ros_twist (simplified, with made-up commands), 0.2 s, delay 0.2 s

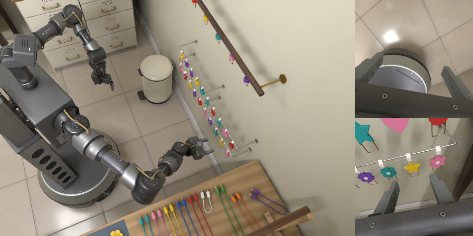R 531 -644 717, 82 -33 -47, -37 -93 0, 57. L 420 131 577, 0 0 -100, 39 -92 0, 110. Base. Camera -29 -882 2085, 36 30 -88, 70 -71 4

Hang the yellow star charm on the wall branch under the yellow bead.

right_twist: {linear: {x: 0.085, y: -0.024, z: -0.043}, angular: {x: 0.00, y: 0.00, z: 0.00}}
right_gripper: {position: 0.057}
left_twist: {linear: {x: 0.000, y: 0.000, z: 0.000}, angular: {x: 0.00, y: 0.00, z: 0.00}}
left_gripper: {position: 0.110}
cmd_vel: {linear: {x: 0.000, y: 0.000}, angular: {z: 0.00}}
